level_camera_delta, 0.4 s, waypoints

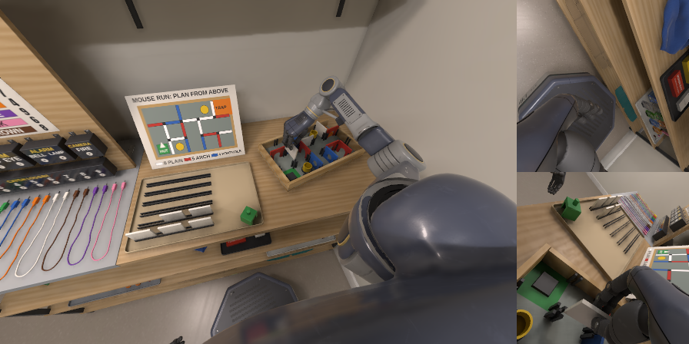R 138 492 516, -6 99 8, -90 -2 -44, 4, tips 15 38 124, 24 56 125, 7 57 125, -10 40 64, -21 39 58. L -256 781 -120, 87 14 47, 31 -90 -30, 96, tips 15 12 123, 21 -106 124, 4 -106 125, -13 -107 122, -28 -104 102. Base. Head -25 52. Camera 1467, 0 79 61, 100 0 0

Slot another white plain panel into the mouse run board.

R500504499502500502496t501503499i499499500m500499499r500500500l500500500 L500500500500500500500 B500500500
